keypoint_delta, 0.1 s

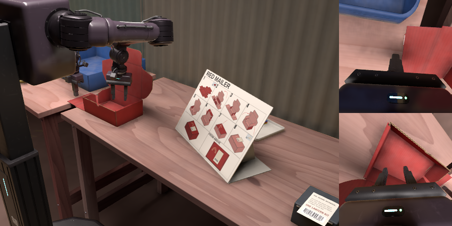R -230 622 1397, -6 100 6, -100 -6 6, 44. L -504 705 1629, 0 100 0, 75 0 -66, 0. Base. Camera 724, 0 45 89, 100 -1 0

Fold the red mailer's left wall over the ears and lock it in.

R496508502497499513498500493 L500500500503499497497499503 B500500500
